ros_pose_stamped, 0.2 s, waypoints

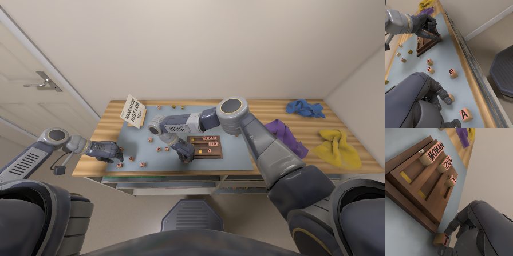R 351 32 40, -38 2 -93, -6 -100 0, 8, tips 15 29 125, 15 62 126, 6 44 74, -10 40 66, -22 39 60. L 334 366 71, 0 0 -100, -17 99 0, 16, tips 15 -25 124, 15 -69 125, 6 -44 74, -10 -40 66, -21 -39 60. Base. Head 0 54. Camera 106 3 662, 58 0 -82, 0 -100 0
right_pose: {position: {x: 0.3513, y: 0.0323, z: 0.0402}, orientation: {x: -0.981, y: 0.032, z: 0.192, w: 0.005}}
right_gripper: {position: 0.0084}
right_thumb: {thumb_x: 0.0150, thumb_y: 0.0294, thumb_z: 0.1246}
right_index: {index_x: 0.0155, index_y: 0.0619, index_z: 0.1258}
right_middle: {middle_x: 0.0064, middle_y: 0.0437, middle_z: 0.0737}
right_ring: {ring_x: -0.0098, ring_y: 0.0404, ring_z: 0.0658}
right_little: {little_x: -0.0215, little_y: 0.0388, little_z: 0.0595}
left_pose: {position: {x: 0.3340, y: 0.3660, z: 0.0713}, orientation: {x: 0.084, y: -0.996, z: -0.001, w: 0.001}}
left_gripper: {position: 0.0161}
left_thumb: {thumb_x: 0.0150, thumb_y: -0.0252, thumb_z: 0.1243}
left_index: {index_x: 0.0152, index_y: -0.0688, index_z: 0.1252}
left_middle: {middle_x: 0.0061, middle_y: -0.0438, middle_z: 0.0745}
left_ring: {ring_x: -0.0097, ring_y: -0.0400, ring_z: 0.0658}
left_little: {little_x: -0.0214, little_y: -0.0392, little_z: 0.0597}
base: {forward: 0.0000, left: 0.0000, turn_left: 0.000}
head: {pan: -0.001, tilt: 0.951}

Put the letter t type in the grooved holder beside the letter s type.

right_pose: {position: {x: 0.3520, y: 0.0314, z: 0.0634}, orientation: {x: -0.981, y: 0.006, z: 0.192, w: 0.000}}
right_gripper: {position: 0.0000}
right_thumb: {thumb_x: 0.0160, thumb_y: 0.0358, thumb_z: 0.1225}
right_index: {index_x: 0.0164, index_y: 0.0555, index_z: 0.1231}
right_middle: {middle_x: 0.0065, middle_y: 0.0437, middle_z: 0.0718}
right_ring: {ring_x: -0.0098, ring_y: 0.0404, ring_z: 0.0638}
right_little: {little_x: -0.0210, little_y: 0.0388, little_z: 0.0575}
left_pose: {position: {x: 0.3339, y: 0.3659, z: 0.0713}, orientation: {x: 0.084, y: -0.996, z: -0.001, w: 0.000}}
left_gripper: {position: 0.0159}
left_thumb: {thumb_x: 0.0152, thumb_y: -0.0255, thumb_z: 0.1244}
left_index: {index_x: 0.0154, index_y: -0.0681, index_z: 0.1251}
left_middle: {middle_x: 0.0061, middle_y: -0.0439, middle_z: 0.0747}
left_ring: {ring_x: -0.0098, ring_y: -0.0400, ring_z: 0.0654}
left_little: {little_x: -0.0208, little_y: -0.0396, little_z: 0.0594}
base: {forward: -0.0002, left: 0.0001, turn_left: 0.000}
head: {pan: -0.002, tilt: 0.950}
